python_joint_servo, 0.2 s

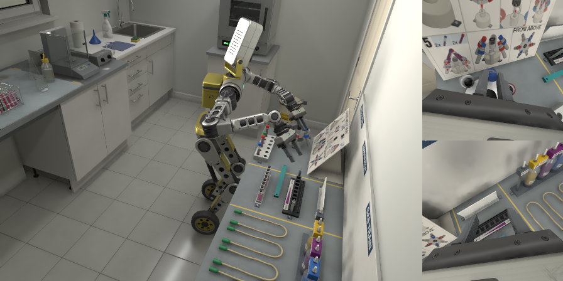R joints 102 100 -86 113 -116 73 44, 419 -546 1050, 61 -35 -71, -50 -87 0, 64. L joints 62 27 -71 107 -141 61 38, 515 -24 914, 58 -49 -65, -64 -77 1, 19. Torso joints 369. Base. Camera 210 -1793 1886, -12 83 -55, 98 19 6
right.servo_j([1.783, 1.745, -1.493, 1.973, -2.024, 1.268, 0.762])
right.gripper.move(0.064)
left.servo_j([1.074, 0.480, -1.233, 1.870, -2.466, 1.059, 0.668])
left.gripper.move(0.019)
torso.move(0.369)
base.move(0.000, 0.000, 0.000)

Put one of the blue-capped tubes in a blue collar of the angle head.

left.servo_j([1.063, 0.469, -1.239, 1.849, -2.482, 1.043, 0.665])
left.gripper.move(0.014)
